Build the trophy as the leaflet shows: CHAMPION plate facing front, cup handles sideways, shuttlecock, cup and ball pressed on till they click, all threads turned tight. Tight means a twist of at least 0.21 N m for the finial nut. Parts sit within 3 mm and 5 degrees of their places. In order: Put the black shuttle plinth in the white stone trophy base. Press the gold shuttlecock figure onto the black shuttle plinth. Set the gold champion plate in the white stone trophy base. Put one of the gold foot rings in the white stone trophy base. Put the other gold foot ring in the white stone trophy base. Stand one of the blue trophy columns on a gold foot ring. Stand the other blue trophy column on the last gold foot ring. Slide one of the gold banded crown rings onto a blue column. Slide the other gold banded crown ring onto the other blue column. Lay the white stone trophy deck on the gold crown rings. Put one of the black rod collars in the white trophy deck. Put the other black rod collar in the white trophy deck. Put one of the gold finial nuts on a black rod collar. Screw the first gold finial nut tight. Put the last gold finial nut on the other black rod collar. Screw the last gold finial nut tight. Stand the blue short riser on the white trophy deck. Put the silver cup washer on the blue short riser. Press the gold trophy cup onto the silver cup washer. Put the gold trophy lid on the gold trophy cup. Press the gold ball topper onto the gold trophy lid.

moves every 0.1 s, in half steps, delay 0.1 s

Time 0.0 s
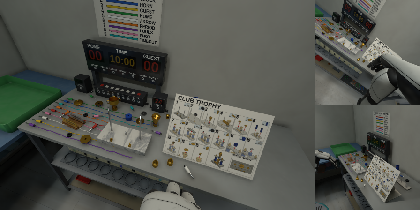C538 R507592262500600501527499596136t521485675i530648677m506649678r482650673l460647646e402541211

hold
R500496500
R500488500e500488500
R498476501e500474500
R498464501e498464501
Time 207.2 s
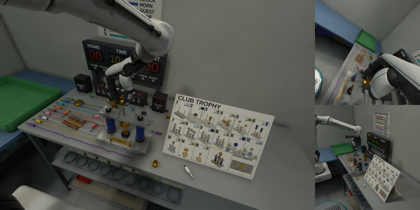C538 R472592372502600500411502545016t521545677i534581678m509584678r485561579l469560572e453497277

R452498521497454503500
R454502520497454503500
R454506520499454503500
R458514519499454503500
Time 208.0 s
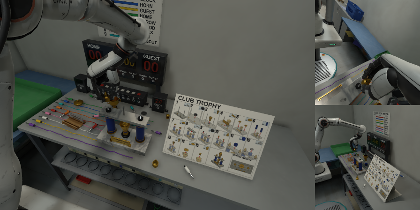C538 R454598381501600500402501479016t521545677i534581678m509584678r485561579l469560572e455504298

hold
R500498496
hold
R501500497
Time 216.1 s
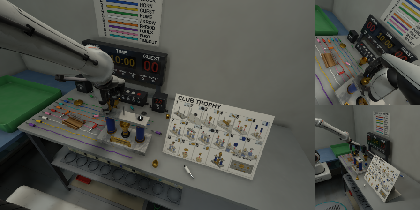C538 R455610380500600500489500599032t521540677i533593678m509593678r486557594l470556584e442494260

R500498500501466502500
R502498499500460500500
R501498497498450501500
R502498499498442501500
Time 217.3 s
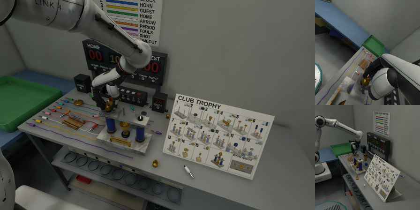C538 R455610381500600502404499527024t521544677i533589678m509589678r486557594l470556584e454500290

R501500497t500504500i500500499m500495500
Rt500502499i500498499m500499499
R501500497500504500500t501508498i499496499m500497498r500500498l500500498
R501500497500528500500t501513496i499492498m500494497r500500496l501500496
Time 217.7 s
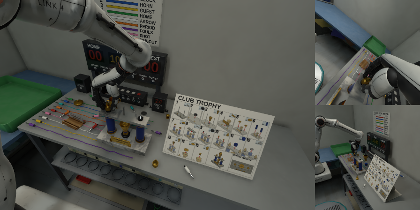C538 R454610381500600500403500525020t521546677i534588678m509587678r486557594l470556584e454501291

R500498496500554500500i499493498r500500496
R500498496502566499500r500500496l501501496
R500498496502570499500t502514496i499493498m500494497r500500496l501501496
R500498496502570499500r500500496
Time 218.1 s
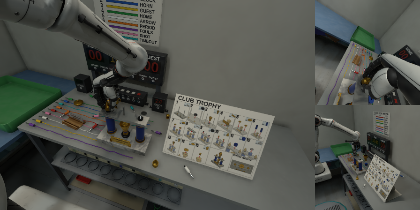C538 R455610381500600499421500561018t521547676i534586678m509586678r486557589l470556579e451498282

R500498496504570499500r500501496l500501497
R499498496504564499500i498493498r500501496l500501497
R499498496501556497500
R499498496501550497500t503513496r499501496l500501497
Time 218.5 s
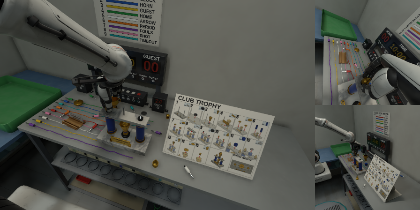C538 R454610380499600499460500592018t521548676i534586678m509586677r486558584l470558575e445495269

R499498496501542497500
R499498496501534497500
R499498498501530497500r500502499l500501499
R499498498502530499500
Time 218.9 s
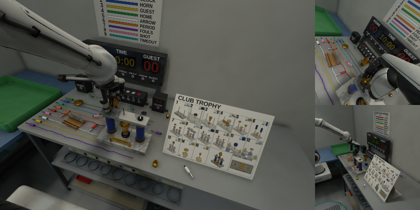C538 R454610380499600499490501600018t521548676i534587678m509586677r486558581l469559573e443494261

R499498498502530499500
R499498498501528497500r499502499
R499498498499526498500
R499498498499526498500
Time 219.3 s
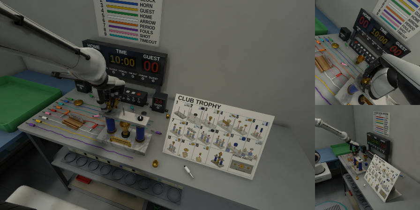C538 R454610380499600500513500599018t521548676i534587678m509586677r486561580l469560572e442494258

R499498498499526498500
R499498498499528498500
R499498498500532500500
R499498498500534500500
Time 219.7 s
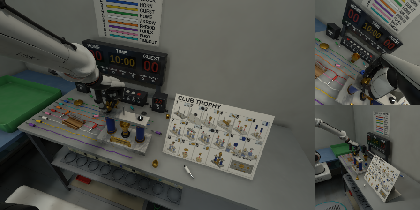C538 R454610380499600500533501594018t521548676i534587678m509586677r485561579l469560572e442494258

R499498498499536498500
R499498498499546498500
R500498500499558498500
R500498500499566498500
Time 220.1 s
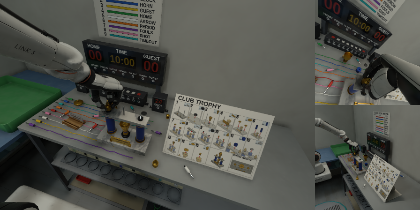C538 R454610380499600500562501579018t521548676i534587678m509586677r485561579l469560572e442494260

R498498501499570498500
R500498500497570499500
R501498502497570499500
R501498502497570499500
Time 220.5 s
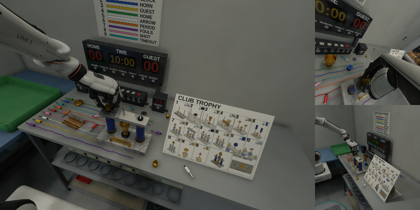C538 R454610380499600501593501536018t522547676i534587678m509586677r485561579l469560572e440495271

R500498500497570499500
R500498500497570499500
R503498501498568501500
R503498501498570501500
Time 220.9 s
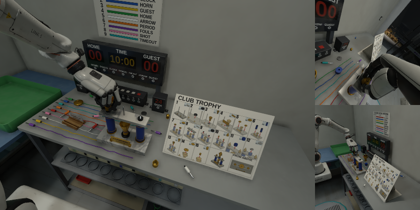C538 R453610380500600501599500484018t521547676i534587678m509586677r485561579l469560572e437499287

R503498501498568501500
R503498501498570501500
R502498499498570501500
R502498499498550501500
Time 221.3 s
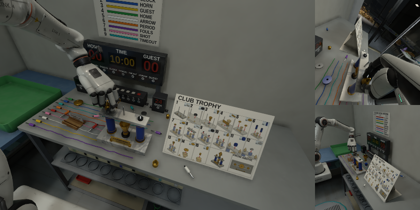C538 R453610381500600500577500436018t521547676i534586678m509586677r485561579l469560572e436505301

hold
R503498497501504502500
hold
Rt503512497m499495498
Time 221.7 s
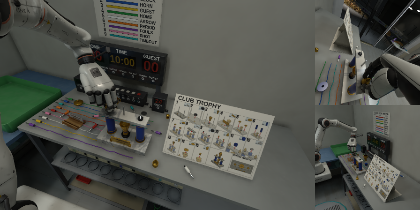C538 R454610381500600500566500425018t521547676i534586678m509586677r485561579l469560572e438508307

R502496499t502505499i499497499m500498499
Rt500499500i500501500m501500500
R501496497500494500500i500501500m501501500
R501498497500484500500t500498500i500502500m500502500
R501498497500460500500t500498500i500502500m500502500
R501498497500434500500t500496500i500504500m500504500
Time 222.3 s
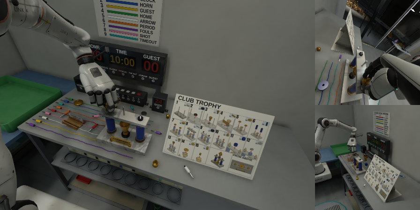C538 R454610381500600500570500429022t521545676i534588678m509588678r485561579l469560572e437507306

R500498496500418500500m500504500
R500496494502416499500
R500496494502418499500i500501500m500501500r501497504l500498505
R500496496502416499500t500499500r501496506l500498504
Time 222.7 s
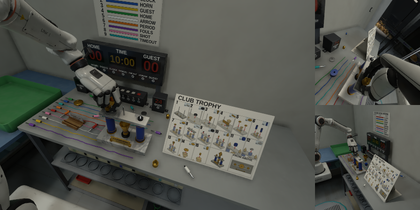C538 R454610381499600499598500478030t521541676i534592678m509592678r485561579l469560572e437501292

R502498495502416499500r501497510l500497508
R502498495503416501500l500500505
R502496495501416502500r500499505l500501504
R502496495501414502500r499500503l501500502
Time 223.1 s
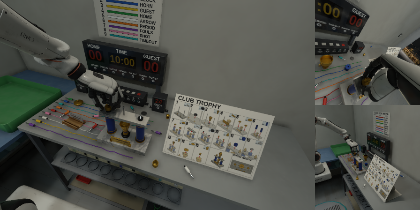C538 R454610380500600499594500534031t521541676i534592678m509593678r486557588l468557579e440495274

R502498495503428501500r499500503l501500502
R502498495504446500500
R503498497503452501500r500500502l501499502
R504498499501456502500
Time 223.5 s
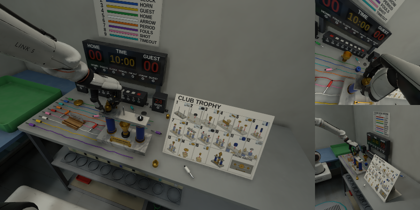C538 R454610380500600499556501583031t521541676i534592678m509593678r486557593l469557582e442494261

R504498499501464502500
R504496499503472501500l500499501
R502496499503474501500
R502498499501474502500
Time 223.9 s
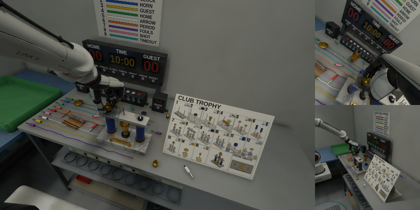C538 R454610380501600499529501596031t521541676i534592678m509593678r486557594l470556584e442494258

R504500499501474502500
R504500499501474502500
R502498499501474502500l501500500
R502498499501472502500
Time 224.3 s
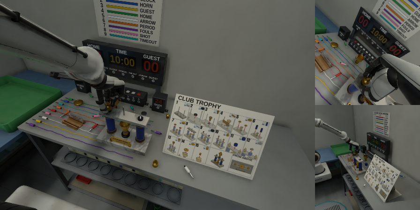C538 R454610380501600500509500600031t521541676i534592678m509593678r486557594l469555584e442494258

R502498499499472503500
R502500499499472503500
R502500499501470502500
R502498499501470502500
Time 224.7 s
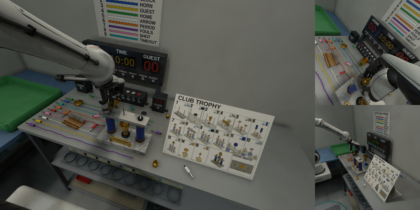C538 R454610380500600500490500600031t521541676i534592678m509593678r486557594l470556584e443494261

R501498497500462500500
R501500497500450500500
R503500501499444503500
R503500501499432503500
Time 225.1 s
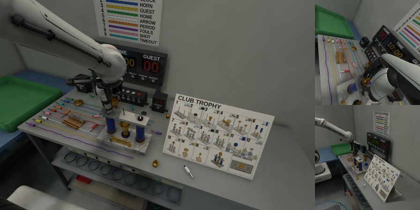C538 R454610380501600501458500591031t521541676i534592678m509593678r486557594l470556584e445495266

R502500499498422501500
R504502499498418501500
R504502499496418501500t501502500i500497500m500498500
R504502499496438501500t501504500i500495500m500496500
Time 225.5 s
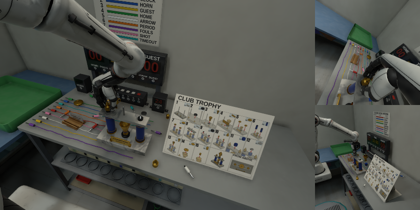C538 R454609380501600502416500554031t521541676i534592678m509593678r486557594l470556584e451497281

R502500499496464501500i500495500m500496500
R501500497496486501500t500504500i500494500m500495500
Rt500503500i500500499m500495500
Rt500503500
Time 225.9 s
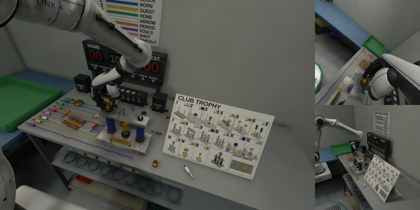C538 R455610381500600501403499525022t522545676i534588679m509588678r486557594l470556584e454501290

Rt500501500i499496499m500499500
R500500496499502498500t500506498i499492499m499497498r500501497l500500498
R500500496500526500500t501511496i499490498m499494497r500500496l501500496
R500500496500554500500t502513496m499493497r500500496
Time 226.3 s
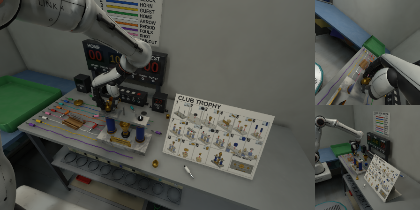C538 R455610381500600500403500525021t521546677i534588678m509587678r486557594l470556584e454501290

R502498495500568500500t502514496r500500496l501501496
R500498496502570499500i498492498r500500496l501501496
R500498496502572499500r500501496
R500498496503572497500r500501496l500501497
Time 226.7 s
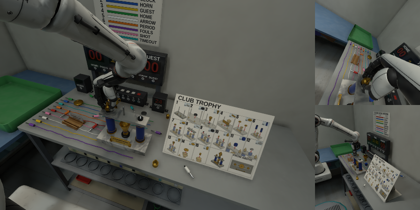C538 R454610381499600499425500566018t521547676i534585678m508586677r486557588l470556579e450497279

R500498496503564497500r500501496l500501497
R500498496503558497500
R500500496501552497500r499501496l500501497
R500500496501540497500
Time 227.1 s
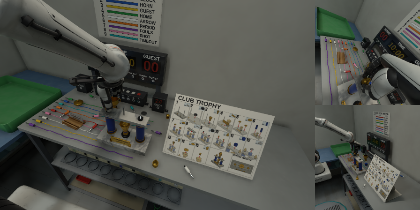C538 R454610380499600499465500594018t521547676i534586678m508586677r486558583l470558575e444495266

R500500496501534497500
R500500496501532497500r500502499l500501499
R500500496502532499500
R500500496500530500500
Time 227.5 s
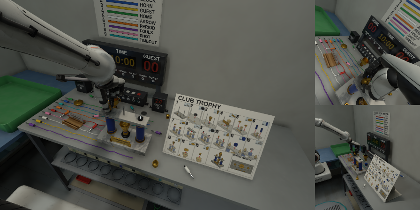C538 R454610380499600500493500600018t521547676i534586678m508586677r486559580l469559573e442494260

R500500496499528498500r499502499
R500500496499526498500
R500500496499526498500
R501500497499526498500
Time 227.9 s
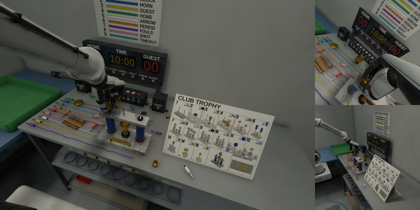C538 R454610380499600500515500599018t521547676i534586678m508586677r485561580l469560572e442494258

R500500496499528498500
R499500496500532500500
R499500498500534500500
R501500497499536498500
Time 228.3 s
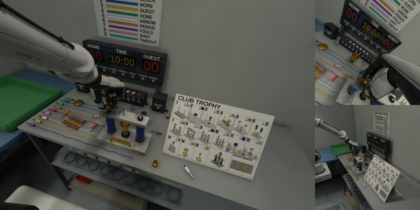C538 R454610380499600500536500593018t521547676i534586678m508586677r485561579l469560572e442494258

R499500498497546499500
R499500498499560498500
R499500498499568498500
R499500498499570498500
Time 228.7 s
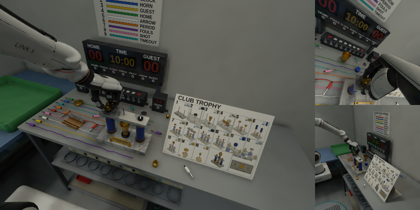C538 R454610380499600500567500574018t521547676i534586678m508586677r485561579l469560572e442494262

R500500500497568499500
R500500500497568499500
R500500500498568501500
R502500499498570501500
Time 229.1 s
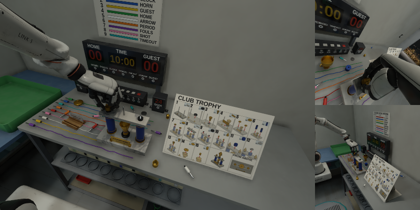C538 R454610380500600501595500530018t521547676i534586678m508585677r485561579l469560572e439496276

R502500499496568501500
R500500500496568501500
R502500499498570501500
R502500499498568501500
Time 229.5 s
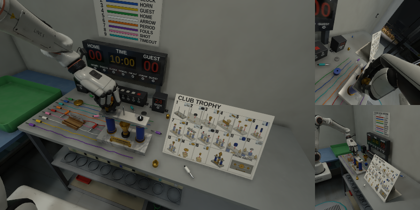C538 R454610380500600501597500477018t521547676i534585678m508585677r485561579l469560572e437500291

R502500499499570503500
R502500499499568503500
R502498499499548503500
R502498499499520503500
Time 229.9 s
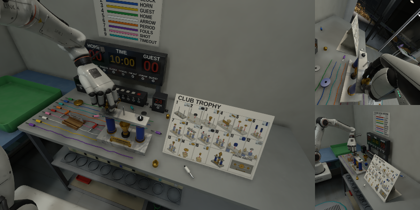C538 R454610381501600501577500436018t521546676i534585678m508585677r485561579l469560572e437507304

hold
hold
hold
hold
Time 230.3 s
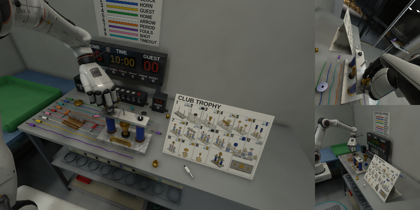C538 R454610381500600500566500425018t520547676i534585678m508586677r485561579l469560572e437508307

R503498497
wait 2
Rt502509498i499495499m500496499
R503496497t500502500i500499500m500499500
R501496497500492500500t500499500i500501500m500501500
R501498497500478500500t500499500i500502500m500502500
R501500497500452500500t500499500i500502500m500502500
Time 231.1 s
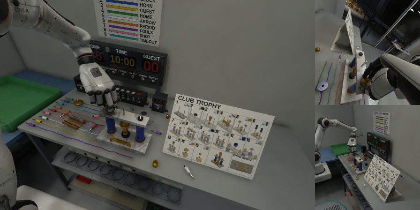C538 R454610381500600500570500428021t520545676i534586679m508586678r485561579l469560572e437508306

R500498496500428500500t500498500i500503500m500503500
R500496494500416500500t500495500i500506500m500505500r500499502l500499502
R500496494503414501500t500495500r500500505l501496504
R500498496503414501500t501497500r500498505l501498506
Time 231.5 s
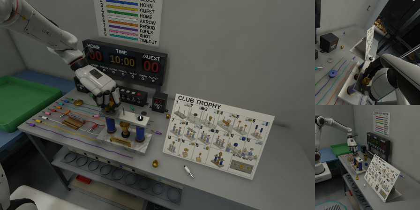C538 R454610380499600499597500475029t520541676i534591679m508591678r485560581l468559573e436502295

R502496495502416499500t501500500m501501500r500497509l502497505
R502496495502416499500l501499507
R502498495502416499500r500501505
R502498495503416501500r500500503l500501504
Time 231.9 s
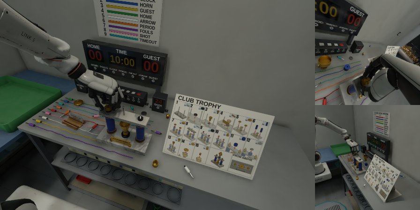C538 R454610380500600499592501538032t521540676i534593679m509593678r486557590l470555581e439496276

R500498496503418501500r500500503l501500502
R501496497503432501500r500499502l501500502
R503496497503446501500r500499502
R503498497503452501500
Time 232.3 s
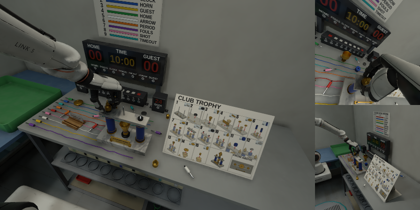C538 R454610380500600499561501579032t521540676i534593679m509593678r486558593l470555584e442494262

R503498497503458501500
R504498499501468502500
R504496500501474502500
R502498499501474502500
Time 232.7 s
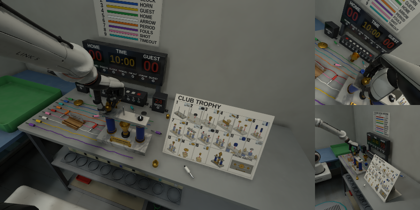C538 R454610380500600499531501595032t521540676i534593679m509593678r486557594l470555585e442494258

R501498497501474502500
R504498499501474502500
R504498499501474502500
R502498499501474502500
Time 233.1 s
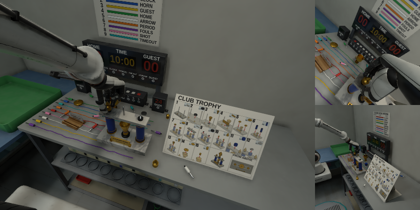C538 R454610380500600499510501599032t521540676i534593679m509593678r486557594l470555585e442494258

R502498499501474502500
R502500499501472502500
R502500499500470500500
R502500499500470500500
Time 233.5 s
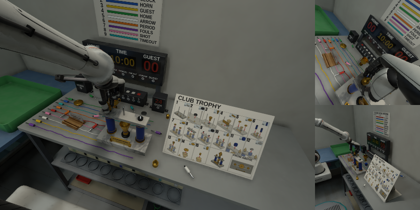C538 R454610380500600500489500599032t521540676i534593679m509593678r486557594l470555585e442494260

R501498497501468502500
R502498499501460502500
R502500499501450502500
R502500499498442501500
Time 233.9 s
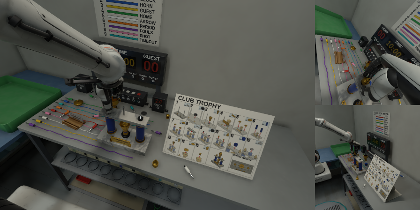C538 R455610380500600501461499592032t521540676i534593679m509593678r486557594l470555585e444494265

R502500499498430501500
R502500499498420501500
R504502500496414501500
R504502499496420501500t500503500i500495499m500497500
